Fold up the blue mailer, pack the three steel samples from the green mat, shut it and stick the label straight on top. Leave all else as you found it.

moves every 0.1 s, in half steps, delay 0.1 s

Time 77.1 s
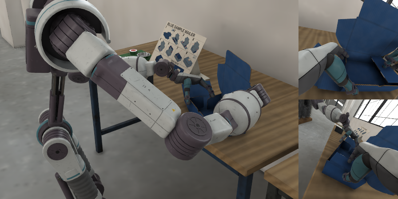C528 R582709606492597523472476593029t522523653i522590655m509555593e525654485 L559714659536565433411503455119t521518650i533379655m504374654e403690702

R500520500474500491500i501493499
R500516500475500493500t500504499i500496499m500500496
R500514500478500494500t500504500i500496500m500500496
R500512500480500494500
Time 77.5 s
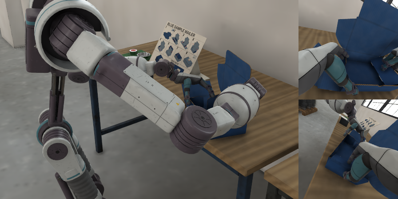C528 R582713605497600506470494595019t522530652i523585654m509554588e529650488 L559714659536564433411503455119t521518650i533379655m504374654e403690702

R501512497482500493500t500503500m500500498
R501512497480500494500t500504500i500497500
R503510497477500492500i500496500
R502506499t500503500
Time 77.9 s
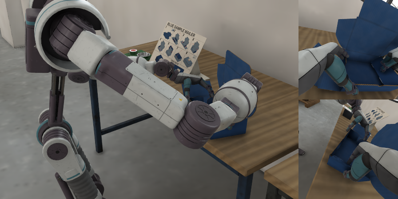C528 R582715604502600492470509595013t522534653i523582654m509554585e532648491 L559714659536564433411503455119t521518650i533379655m504374654e403690702

R502504499495500498500t500503499i501496499
Rt500503499i501495499
Li497488497m501493499
hold
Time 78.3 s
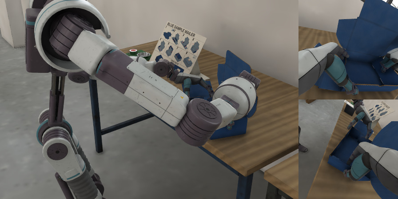C528 R582716604504599487470513594009t522537652i524579654m509554585e534646493 L559714659536564432411503455119t521517650i533379655m504374654e403690702

Rt500502500 L501502502500500500500
Rt500503500m500501499
Rt500504499i500496499m500501498
Rt500506499i500495499m500501498
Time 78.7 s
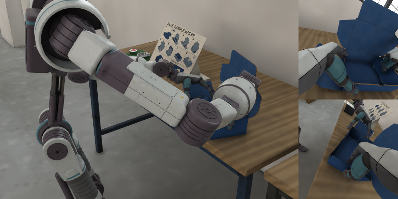C528 R583716604504599487470513595009t522537652i524579654m509555584e534646493 L559714660537564433411504455119t521517650i533369653m504366653e403690702

Rt500507499i501494499m500500497
R501500502t500506499m500500497 Lm502500500
R505500502t500504499i501495499m500500497 Li496497498
R507500501t499502500i500497500 Lm503501500
Rt499501500i500499500m500500501 Li495497498m503501501
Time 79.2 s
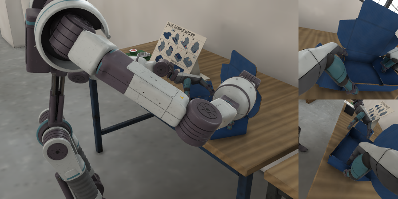C528 R583716604504599487470513595009t522537653i524578654m509555580e534646493 L559714659536564433411504455119t521517650i532369653m504366652e403690702

R501500502t499500500m500500503 Lm504502501
Ri500501500m500499504 Li495498499
Rm500499505 Li494498499m505503501
Rt500501500m500500505 Lm505504501
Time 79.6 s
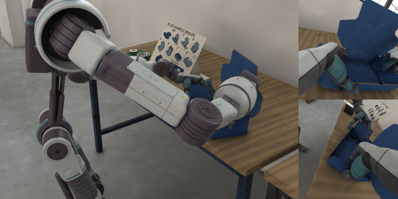C528 R583715604504599487470513595011t522535653i523579654m509555583e534646493 L559714660537565433411504455119t521517650i532367652m504365652e403690702

Rm500500504
Rt500505499i500497499m500500503 Li493498499
R500502496t501514496i501488497m500500501 Lm506505501
R499504494497502499500t502521493i503481494m500500497 Li492498499m506505502
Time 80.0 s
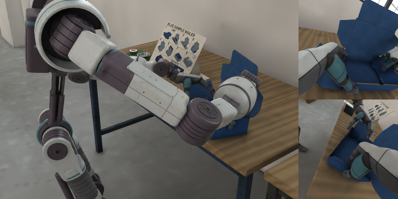C528 R583715604504599487470513595011t522535653i523579654m509554588e534646493 L560714660537565433411504455119t521517650i532367652m504365652e403690702

R499504494497504499500t502520494i503481494m500500496 Lm507506502
R499504494497504499500t502519494i503480493m500500496 Li492498499
R499504492497504499500t502519494i503479493m500500496
Rt502520494i504478493 Li491498498m507507501
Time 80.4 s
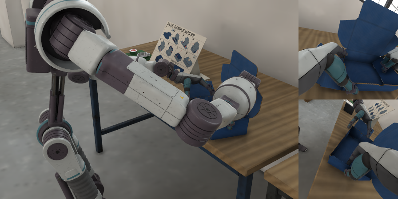C528 R583716603504599486472515595005t522540652i524577654m509554585e534646492 L560714660537565433411504455119t521517650i532368652m504365653e403690702

R500504496i504477492m500501497 Lm507507501
Rt503522493i504476491 Lm508507501
Rt503523492i504475490m500501498 L499504498i490497498m508508501
hold
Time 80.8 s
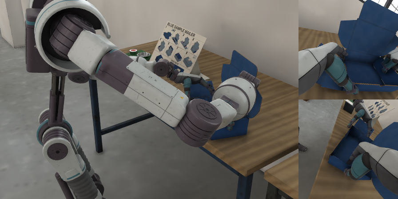C528 R583716602504599485473515595004t522541652i524577654m509555581e533646492 L560714660537565433411504455119t521517650i531368652m504365653e403690702

hold
R500500500 Lm508509502
Ri504474490m500500499 Li489497498
Lm509510502
hold
Lm509511502
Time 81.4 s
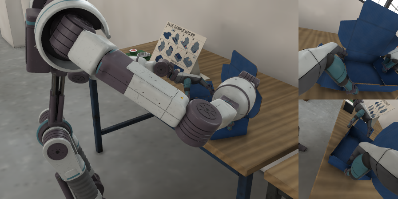C528 R583716602504599485473515595004t522541652i524576654m509556579e533646492 L560714660537565433411504455119t521517650i531368652m505365653e403690702

R501502497505500502500t501512497i502487496 Li488496497
R502502495518500505500t500501500i500501500
R503504492527500508500t500499500 Lm509511502
R502506490530500509500 Lm510512502
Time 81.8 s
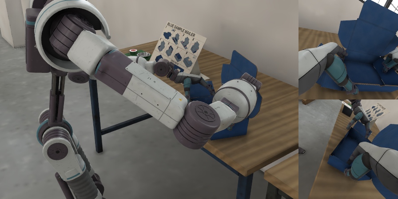C528 R583716602502600493473507596007t522540652i523578655m509556579e532647490 L560714660537565433411504455119t521517650i531368652m505365653e403690702

R502504495519500505500t500507499i501491498m500499513 Li487495496
R502502499500500500500t502518495i503481494m500499509
R500502504485500496500t503526491i505473490m500500503 Li487494496
R499502507481500495500m500500496
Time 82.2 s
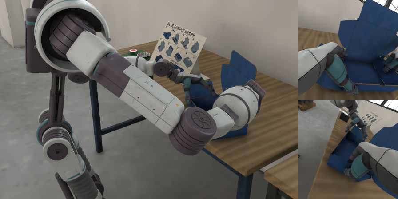C528 R583716601500600501473499596003t522542652i524576654m509554588e529650486 L559713659537565433411504455119t521517650i531369652m505366653e403690702

R499500507481500495500 Li487493496m510512501
R498500505480500494500m500500496 Li486493496m510512502
R500500504490500498500i503477491m500500496 Li486492496m511513502
R500502500511500504500
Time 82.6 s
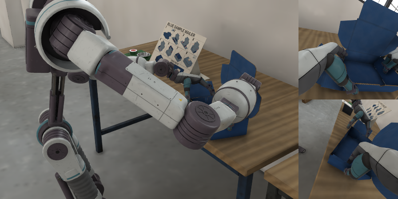C528 R583716602504599488474513596002t523542652i525574654m509554582e532647490 L559713660537565433411504455119t521517650i530369652m505366653e403690702

R501504493527500508500m500501497
R502504490533500510500 Li486491494
R503502492534500509500e472522475
R504502494534500509500 Li485489493m511514502
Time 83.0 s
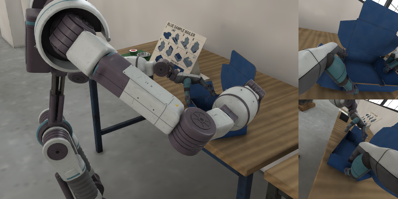C528 R583716601498600506474494596001t522544651i524575654m509555579e528650487 L559713659537565433411504455119t521517650i531369653m505366653e403690702

R504502494534500509500 Li485487492
R501506493534498509500t502520493i504476490 Li485486491
R502506495534500509500 Li485485491m512514502
R502504495534500509500 Li485485490
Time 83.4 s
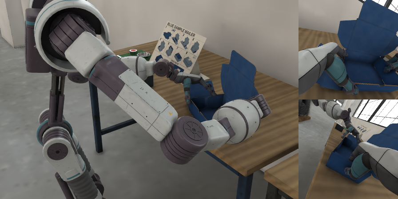C528 R583716600492595529474470592000t522546651i524575654m509555579e522656483 L559713660537565433411504455119t521517650i530369653m505366653e403690702

R501504497527500508500 Li485485489m512515502
R502504499515500504500 Li484485489
R502502504500500500500 Li484485488m512516502
R498500505486500497500t502517494i504473489 Li484483487
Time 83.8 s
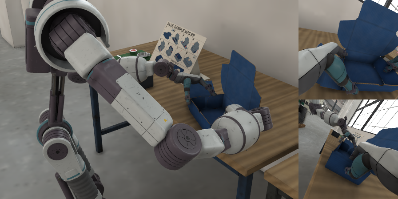C528 R583717600489590543476456586000t522547650i524577655m509555579e518662483 L559713659537565433411504455119t521517650i531368653m505365652e403690702

R499502507478500494500e524470496 Li484482487m512517502
R499502507474500491500 Li484483487
R499506507473500492500 Li483483487m512518502
R499510507473500494500 Li483484487m512519502
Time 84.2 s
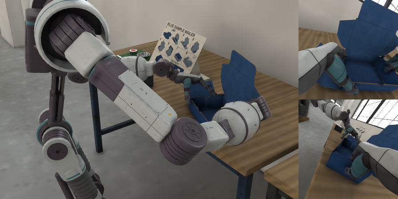C528 R583717601493596527475472593000t522547651i524575654m509555579e522657483 L559714659537565433411504455119t521517650i531366652m505364652e403690702

R500510504479498496500 Li483484487m513520502
R501510502488498497500 Li483484487
Ri504477491 Li483484487m513521503
Li482484487m513522503
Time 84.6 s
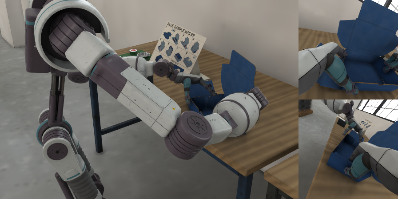C528 R583717601496599515474484595000t522546651i524574654m509555579e526653484 L559714659537565433411505455119t521517650i531366652m505364652e403690702

Li482484487
R500514500t501514495i503482493 Li482484487m513523503
R500520500496500502500t501511497i502485495 Li482484487m513524503
R500524500496500500500t501509498i502487496 Li482484487
R500528500495500498500t501508498i502489497 Li482484487m513525502
